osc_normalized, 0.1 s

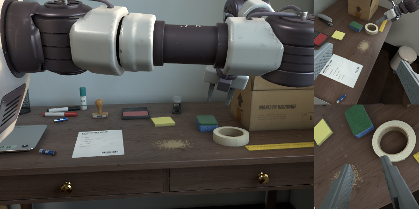R 405 -568 147, 61 -2 -79, -28 -94 -19, 42. L 328 -84 418, 28 -82 -50, -96 -28 -8, 104. Camera -460 -310 379, 96 -9 -27, -9 -100 0

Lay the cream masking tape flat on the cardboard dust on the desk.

[0.074, -0.027, -0.071, -0.030, 0.085, -0.064, 0.18, 0.000, 0.000, 0.000, 0.000, 0.000, 0.000, -1.00]
